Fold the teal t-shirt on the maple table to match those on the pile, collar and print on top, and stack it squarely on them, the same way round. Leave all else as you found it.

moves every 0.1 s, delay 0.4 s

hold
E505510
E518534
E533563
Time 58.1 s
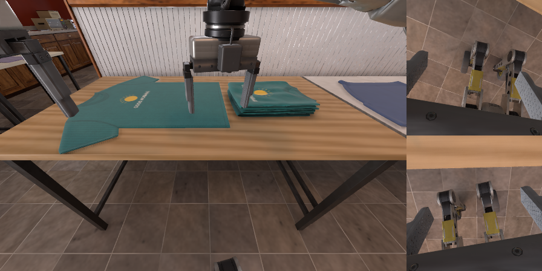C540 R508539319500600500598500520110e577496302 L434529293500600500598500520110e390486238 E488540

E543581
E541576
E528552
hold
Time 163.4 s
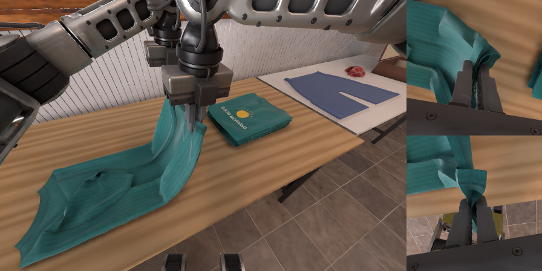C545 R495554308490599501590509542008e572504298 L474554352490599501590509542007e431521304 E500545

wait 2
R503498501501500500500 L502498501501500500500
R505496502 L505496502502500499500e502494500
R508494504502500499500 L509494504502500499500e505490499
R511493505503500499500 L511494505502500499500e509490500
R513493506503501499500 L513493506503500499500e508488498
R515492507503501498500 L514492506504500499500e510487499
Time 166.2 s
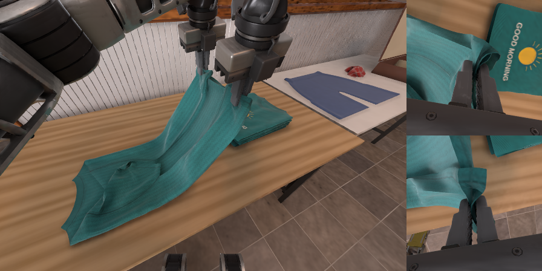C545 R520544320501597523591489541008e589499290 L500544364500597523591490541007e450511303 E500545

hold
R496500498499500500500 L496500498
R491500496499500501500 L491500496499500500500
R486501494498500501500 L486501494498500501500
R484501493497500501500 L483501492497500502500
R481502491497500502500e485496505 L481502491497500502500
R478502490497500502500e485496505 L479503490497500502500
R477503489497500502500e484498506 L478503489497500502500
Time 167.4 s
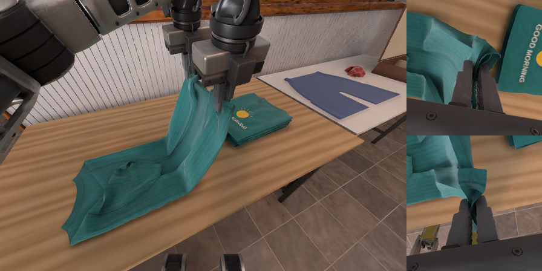C545 R509545315498598518591495541008e582498293 L488545359497598518591495541007e439512304 E500545

R478504490497500503500 L477504489497500501500e478494494
R478504489496500504500 L478504489497500501500e479494493
R478505489496499504500 L478505490497500501500e480495492
R478506490496500504500 L478505490497500501500e480498492
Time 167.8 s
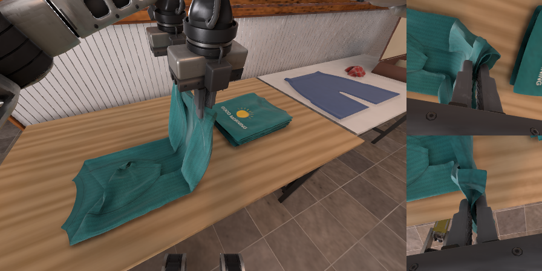C545 R500546311495599513591500542008e574498295 L480546355495599513591499542007e431513303 E500545

R478506490496500504500 L478506489497500501500
R478506490496500504500 L478507490497500501500
R479507490496499504500 L479507490497500501500
R479507490497499503500 L479507490498500501500
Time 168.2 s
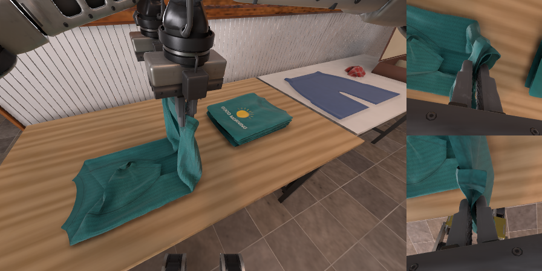C545 R489548306489599507590507542008e568499297 L469548350493599509591503542007e421510300 E500545

R479507490497500503500 L479508490498500501500
R479508490496500504500 L479508491497500502500e485498491
R480510491496500505500 L479509491497499502500e486495490
R480510491497500504500 L480509491498499501500e485498490
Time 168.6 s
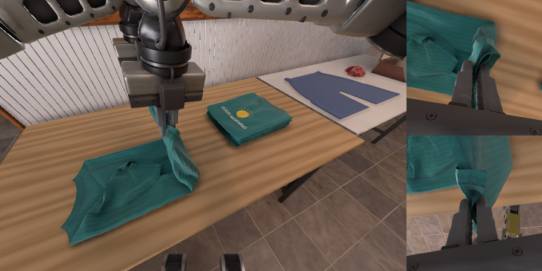C545 R480551302483599501590515542008e562502299 L460551346491600505591506542007e413512297 E500545

R479510491497500504500 L479510490498500501500
R479511490497499504500 L479511490497500502500
R481512491496499504500 L480512491497500502500
R481513491496500504500 L481512491498500501500
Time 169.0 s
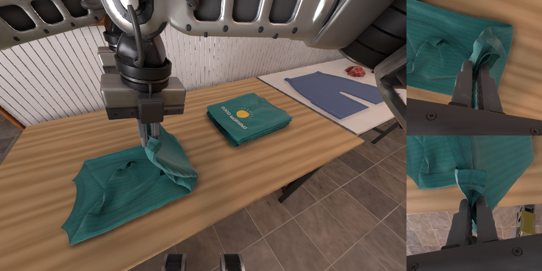C545 R471555298478597496589522541008e556505301 L450555341489599501590509542007e405512292 E500545

R480513491497500504500 L480513491498500501500
R480513491497500504500 L480514491497500502500
R481513491497500504500 L481514491497500502500
R482514491497499504500 L482514492498500502500
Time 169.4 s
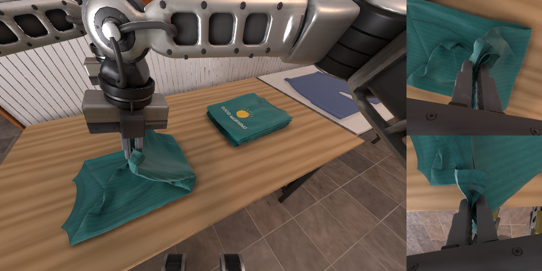C545 R462560294473596491587529540008e550509302 L442560337487599498590512542007e399514288 E500545

R483514492497499504500 L483514492498500501500
R483515492497500504500 L483514492498500501500
R483515492498500504500e489507499 L483515492499500502500
R483516492498500503500e489509499 L483516492
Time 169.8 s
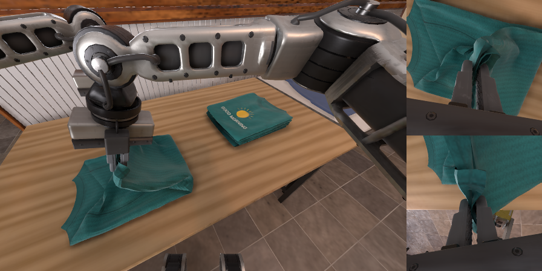C545 R453566290467594486585535539008e544514303 L433566333485599494590516541007e393517284 E500545

R484517493498500503500e489512499 L483517492499500501500
R484518492499500503500 L484517493499499502500
R484518492499500504500 L485518493
R485518493498500504500 L485518493500500501500
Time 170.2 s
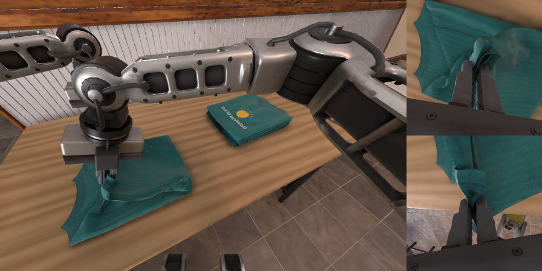C545 R446573286462591483583541538008e539519303 L426573330483598493589518541007e388520280 E500545

R486519493498500503500 L484519493499500501500
R486519494499500503500 L486519493499500502500
R486519494499500504500 L486519493
R487519494 L487519494
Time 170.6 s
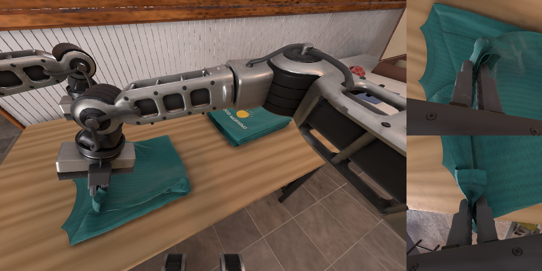C545 R439580283458589481581546537008e534524302 L419580327482598492589520541007e384523276 E500545

R487520494499500503500 L487520495499500501500
R488520494498500503500 L488521495499500502500
R489520494499500503500 L488521495
R489521495499501502500 L489521495500500501500
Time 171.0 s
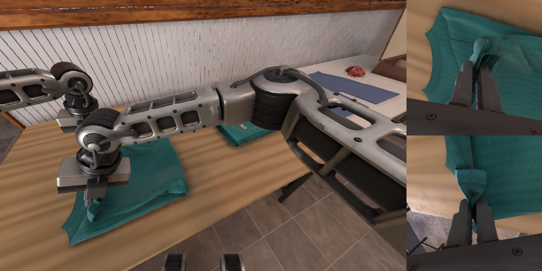C545 R433589280454586479578551536008e530531301 L412589324480598491588522541007e381527272 E500545

R489522495499500502500 L489521495
R490520496499500503500 L491520495500500501500
R492518496 L492518496
R494514497499500502500 L494514497499501501500
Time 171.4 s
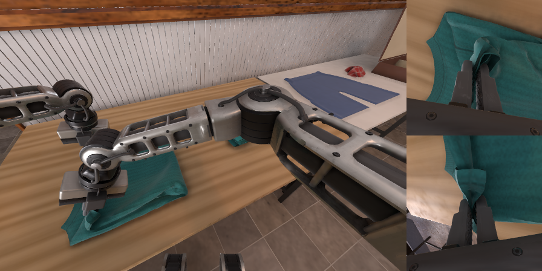C545 R428598278451584477576554535008e526537299 L407598322478597490588524541007e380530269 E500545

R496510498 L496510498
R498505499 L498505499500500501500
L499502500
hold
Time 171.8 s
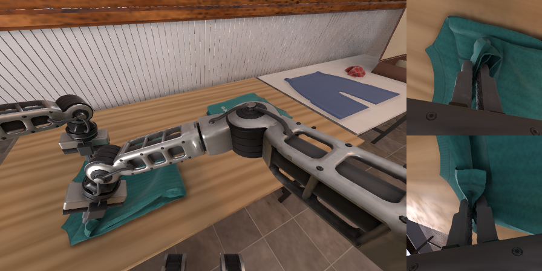C545 R424606276449582476575557535008e522544297 L403606320477597490588525541007e379532267 E500545

hold
hold
hold
R500499500500500501533 L500499500500500500533
R499498500
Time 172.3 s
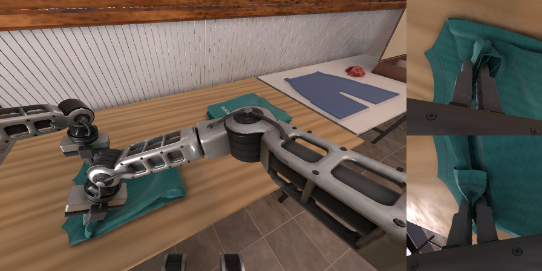C545 R423608276448582476574557534008e521546296 L403608320476597489588526540007e379533267 E500545

R499498500499500501500 L499499500499500501500
R499498500 L499499499499500502500
R497499499499500502500 L496499498499500502500
R494499497499500503500 L492498496499500502500
R491498496498500504500 L488497495498500504500
R489496495497500505500 L487495494498500505500
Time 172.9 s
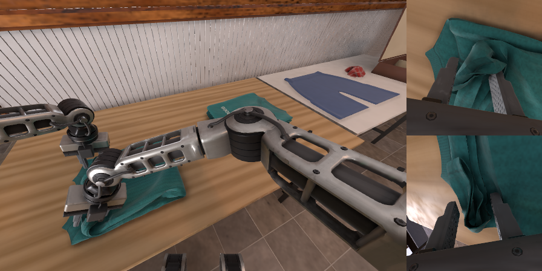C545 R423607275447581476574559534040e522546296 L403608320476596489588527540040e379533268 E500545

R489494495497500506500e501511497 L488492494498500505500
R490492495497500507500 L490488495498500505500
R494489497498500506500 L494484497498500504500
R498486499498500504500 L496482499498500503510
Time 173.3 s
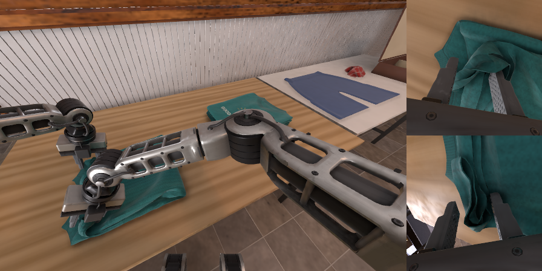C545 R420607275444578474571562533041e521547296 L399607318472595487586531540040e378533267 E500545

R500482500499501503500 L498480499
R500480500499500502510 L499480499499500501500
R500480500500500500500 L502481501500500500500
R502482501501500497500 L505483503501500498500
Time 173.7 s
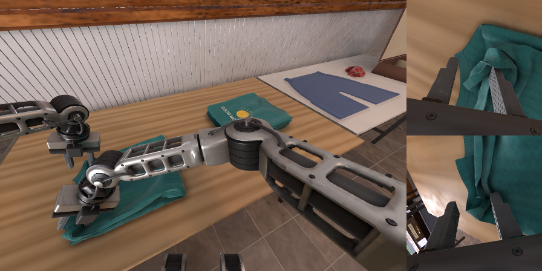C545 R417603272437572471565569530041e522551295 L395602316465592485584538539040e378532266 E500545

R506483503502500495500 L509484504501500497500
R509484504502500495500 L513484506501500497500
R513485506503500494500 L516485507502500497500
R516486508503500494500 L517488508502500497510
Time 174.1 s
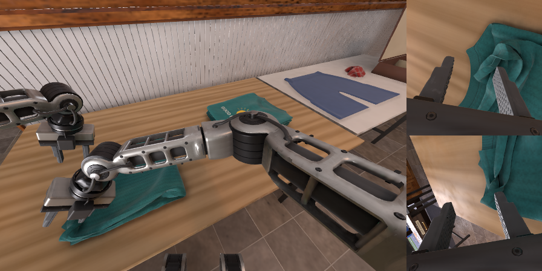C545 R416595273435570470564571529051e523547297 L395593316464592484583540538050e377530265 E500545

R518488508503500494500 L517491508501500497500e506493510
R517492508503500494500 L516494508501499497500
R511495505 L510497505
hold
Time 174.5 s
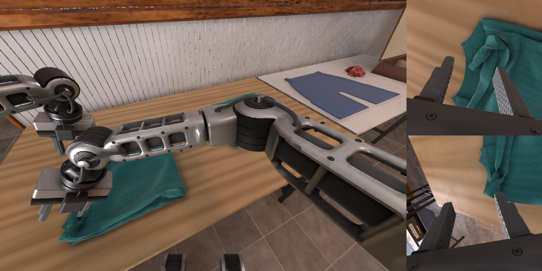C545 R420588274441576473569565532051e524540298 L400587318468594486585535539050e378528266 E500545

hold
hold
hold
hold
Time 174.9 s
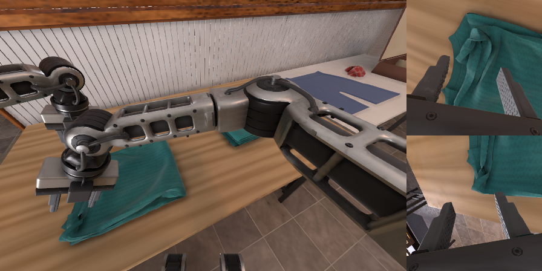C545 R427584277447581476574559534051e528534300 L406584321472595487586531540060e380526270 E500545

R504500502500500498510 L504500502500501499500
R509500504501500497500 L509500504
R514500507502500496500 L515500507501500498500
R519501509503500494500 L518500508502499498500
R522501510503500493500 L521500510502500497500
R523501511503500493500 L523501511501500497500
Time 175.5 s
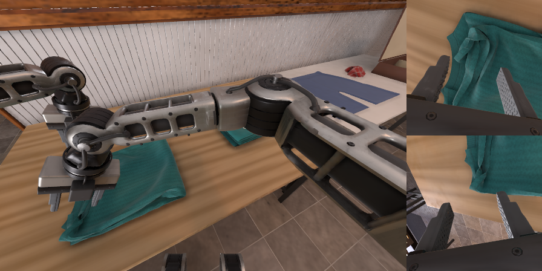C545 R428584278448582476575557534061e528534301 L408584322473595487587530539060e380526270 E500545

R523501511503500493500 L523501511501500497500
R523501511503500492500 L523501510502500496500
R523501510504500492500 L522501510502500496500
R522501510504500493500 L521502510501500497500
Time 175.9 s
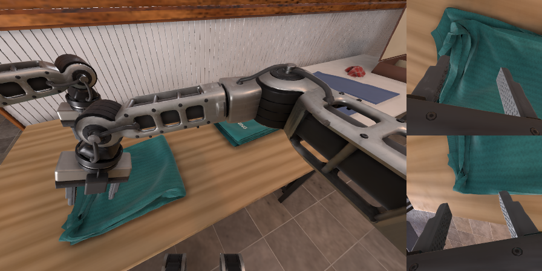C545 R436584282455587480579549536061e532530302 L416584326476596489588526540060e383526275 E500545

R521502510503500493500 L521502510502500497500
R521502510503500492500 L521502510502500496500
R521501509503499492500 L521502509502500496500
R520502509503499492500 L520502509501500497500
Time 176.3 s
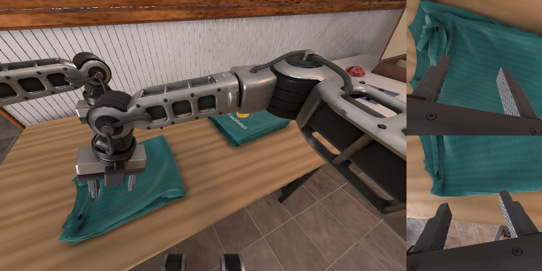C545 R446584286465592485584538538061e536526303 L426584330481598491589521541060e388526280 E500545

R519502509504500492500 L520502509501500497500
R519502509504500493500 L519502510502500497500
R519503509503500493500 L519503509502500497500
R518504509503500494500 L519505509502500497500
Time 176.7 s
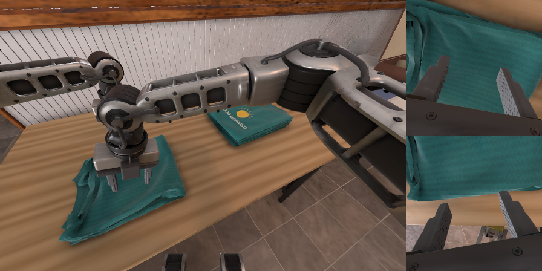C545 R456585290476596488587527540061e540523304 L435585334486599494590515542060e392527285 E500545

R517507508502500495500 L518508508501500497500e510502508
R517511508502500496500 L517511508501500497500e510503508
R517515508502500496500 L517515508501500498500e511506508
R516517507502500496500 L516517507501500498500e511507508
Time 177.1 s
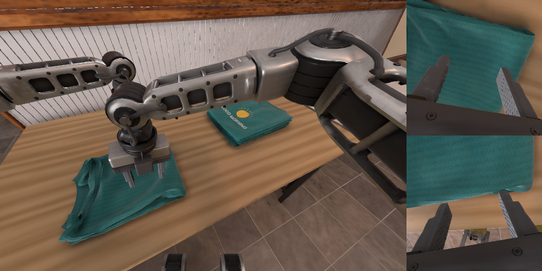C545 R464586294486599494590515541061e542520304 L443586338490599496590511542060e397527289 E500545

R515518506501500497500 L515517507501500498500
R512516506501500497500 L513515506501500498500
R509513505 L509513504501500498500
R506510503501500498500 L506509504
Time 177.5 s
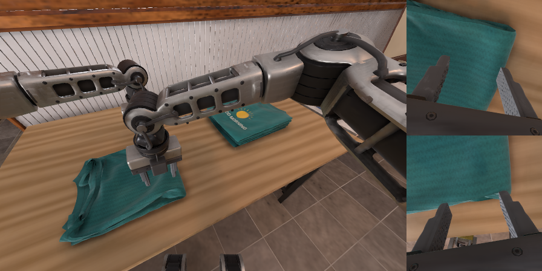C545 R471592298493600497590508542061e545520304 L451592342494600497591507542060e402530293 E500545

R503505501 L503505502
hold
hold
hold
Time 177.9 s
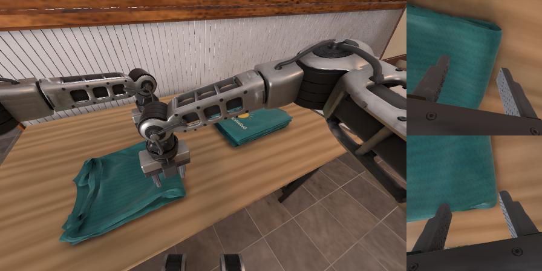C545 R476598300496600498591504542061e547523305 L456598344497600498591504542060e406533295 E500545

R502500501499500502500 L502500501500500502500
R503500502498500504500 L503500501499500504500
R504501502497500506500 L504500502498500507500
R504501502496500508500 L504501503498500509500
R505501503496500510500 L505501503497500510500
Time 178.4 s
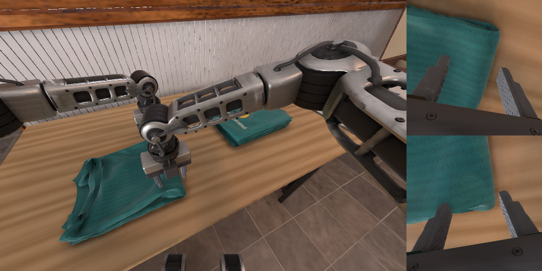C545 R477599300497600499591503542061e547523305 L456599344497600498591504542060e406534296 E500545

R505502504495500511500 L505502503497500511500
R504503503495500511500 L505503503497500511500
R504504502495500511500e522512498 L504504503497500512500
R504505502495500510500 L503505502497500512500
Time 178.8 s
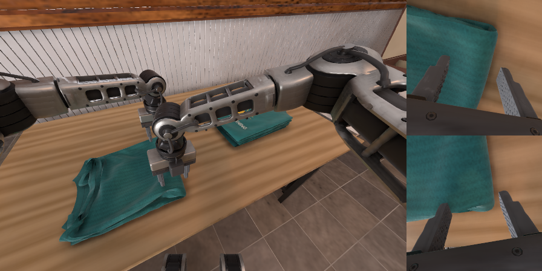C545 R478599301489599494590513542061e554525305 L458599345487599496590513542060e412533299 E500545

R503505502495500510500 L503505502497501511500
R502505502495500511500 L502505502496501511500
R502506502495500511500 L502506501496500512500
R502507501495500511500 L502507501497500512500
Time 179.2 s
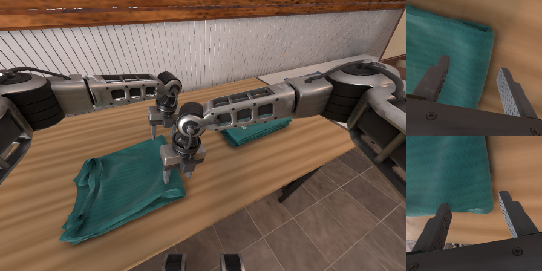C545 R480600302472595487586530540061e565530305 L460601346471595491586530541060e424533303 E500545

R501507500495501511500 L501507501497500511500
R500507500496501510500 L500507500497500510500
R500508500496500508500 L499508499498500510500
R499507500497500506500 L499507500499500508500
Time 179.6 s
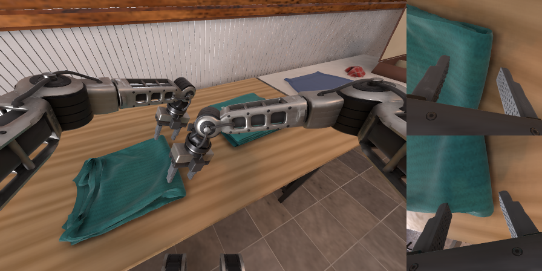C545 R481603303458588480580547537061e574538303 L461603347455588486580547538060e436535306 E500545

R498506500498500505500 L499506500499500505500
R496503498 L496503499499500502500
R494501497499500501500 L493501497
R492500496 L492500496
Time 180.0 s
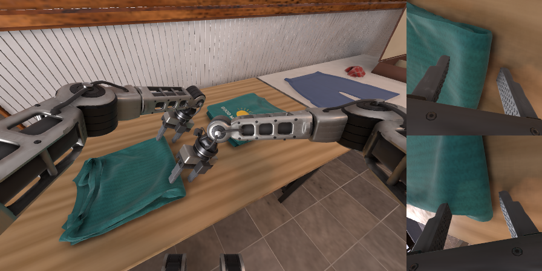C545 R481606303445580475573560533061e580546300 L461606347441579483571560536060e447540306 E500545

R491500496 L493500496
R492500496 L492500496
R492500496 L492500496
R492500496 L492500497
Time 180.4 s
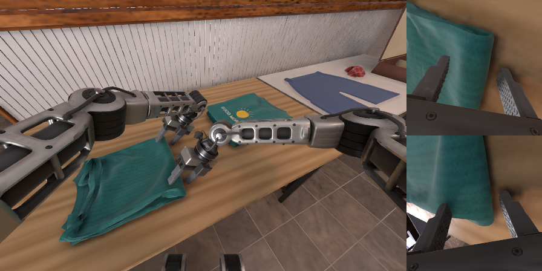C545 R480608303441577473570564532061e580549299 L459608346438576482568564535060e449541305 E500545

R493500497 L493500497
R495500498 L495500498
L498500499
hold
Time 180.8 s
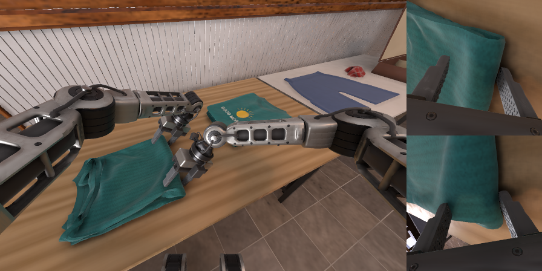C545 R476608301441576473570564532061e577549300 L456608345438576482568564535060e443540306 E500545

hold
hold
R500501500501500498494 L500501500500500498495
R500502500502500496490 L500501500500500496490
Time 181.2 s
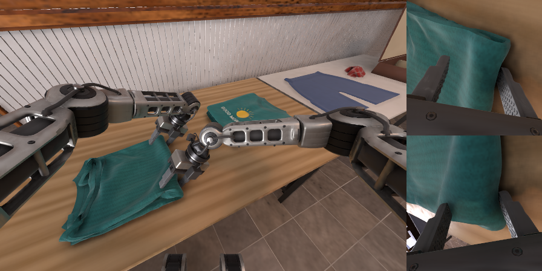C545 R474608300441577473570564532061e575549301 L454608344438576482568564535060e441540306 E500545

R500502500502500496500 L500501500500500495500
R501502500502500496495 L501502500500500495496
R501502500502500496500 L501503500500499495500
R501503500502500496495 L501503501500499495495
R501503501502500496500 L501503501500500495500
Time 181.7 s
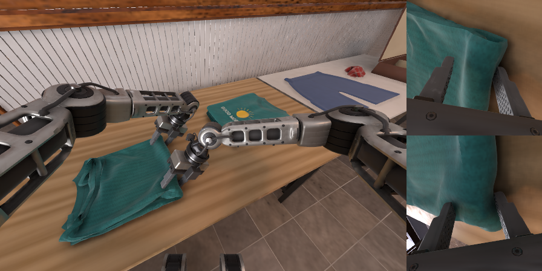C545 R474608300444579474571562533051e574548301 L454608344440578482570562536050e439539306 E500545

R502502501502500496495 L502503501500500495495
R502502501 L502503500
R502502500500500499496 L502502500500499499495
R502502501 L502502501
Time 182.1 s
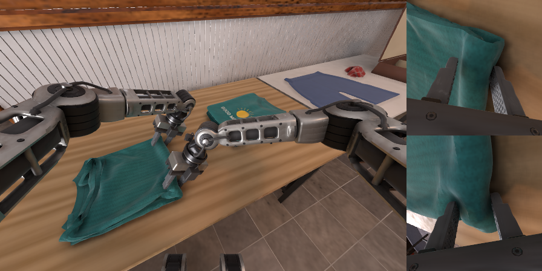C545 R474609300448582477575557534041e572546302 L454609344446582481574556536041e436539305 E500545

R502502501500500500494e499497501 L502501502500500500495
R502502501 L502501501
R502501501500500500496 L502501501500500500495
R503501501 L502501501
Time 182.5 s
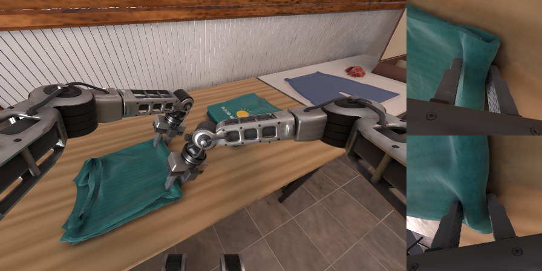C545 R475610300452585478577553535032e571545303 L455610344450585481577553536031e435539305 E500545

R502502501500500500495 L502502501500500500495
R502502501 L503502501
R502502501500499500495 L503502501500500500494
R503502501 L502501501
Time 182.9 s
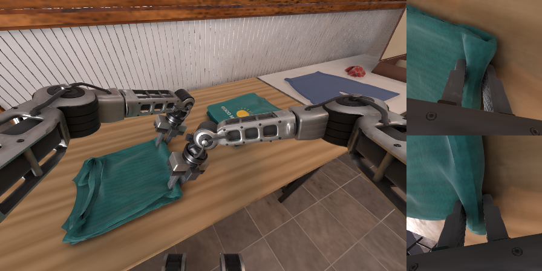C545 R476610301452585478577553535022e571544303 L456610345450585481577553537022e436540305 E500545

R502501501500500500494 L502502501500500500494
R502502501500500500494 L502503501500500500494
R503503502 L503504502
hold
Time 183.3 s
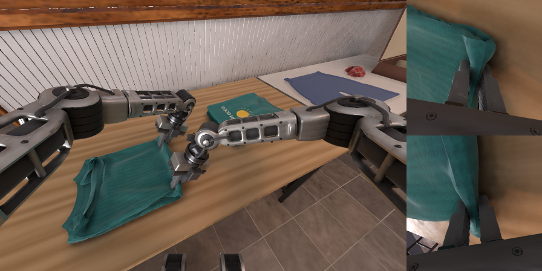C545 R477611301452585478577553536013e572544303 L457611345450585481576553537013e438540305 E500545

hold
hold
hold
hold
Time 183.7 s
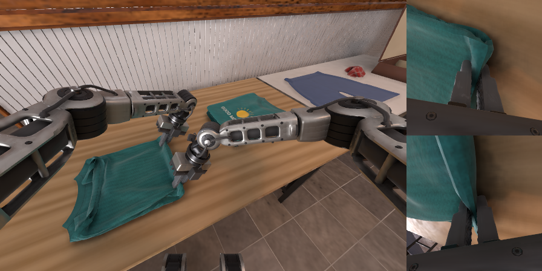C545 R478611302451584478576554536009e573545302 L457611346450584481576554537009e440541306 E500545

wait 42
R500498500500501499500 L500500500501501498500
R500494500501501498500 L500496499
R499490500 L499491499501500498500
R498486499501500498500 L498486499501500498500
R498482499502500498500 L498482499501500497500
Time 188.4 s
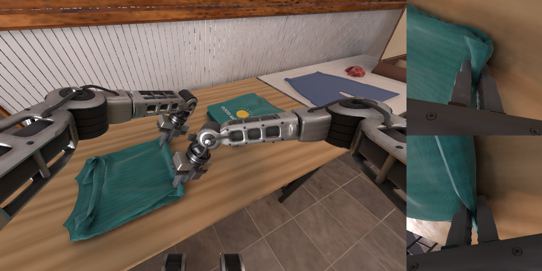C545 R478611302451584478576554536009e573545302 L458611346450584481576554537009e440541306 E500545

R497480499502500498500 L498481499
R498480498502500498500 L498480500501500498500
R498480499502500498500 L498480500501500497500
R498480499502500498500 L498479499501499497500
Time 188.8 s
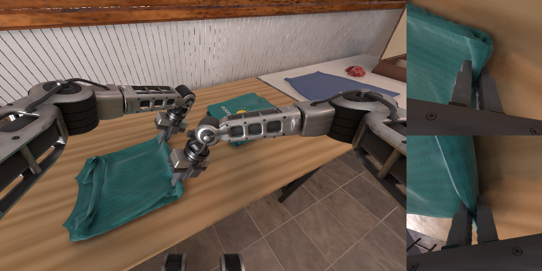C545 R477606301453586479578551536008e573541303 L457606345452586483578551537008e436538305 E500545

R499480499 L499480499501499498500
R500480500502500498500 L500480500501500498500
R500480501503501497500 L500480501502500497500
R499480500504501497500 L499480500503501496500
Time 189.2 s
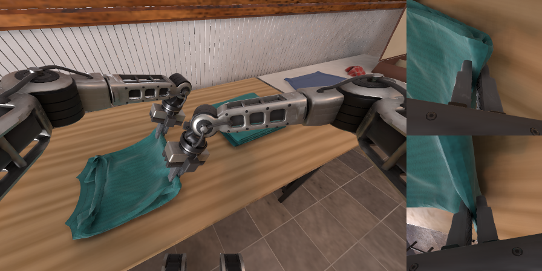C545 R477597301456588482580547537008e571535304 L456597345455588484580547537008e431533305 E500545

R500480500504500496500 L499480500503501496500
R500479501504500496500 L500480501504500496500
R500479501503501496500e493480499 L500479501504500496500
R500480500503501496500e493478498 L501479501504501496500
